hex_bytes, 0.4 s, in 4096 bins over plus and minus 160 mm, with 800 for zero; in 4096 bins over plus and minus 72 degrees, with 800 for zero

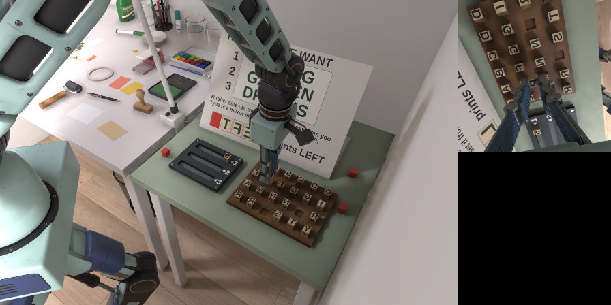R 90 591 520, 1 100 -1, -55 0 -83, 17. Base. Camera 673, 0 71 70, 100 1 0

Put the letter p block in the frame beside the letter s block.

32B70C7F2800800800FFA800800800
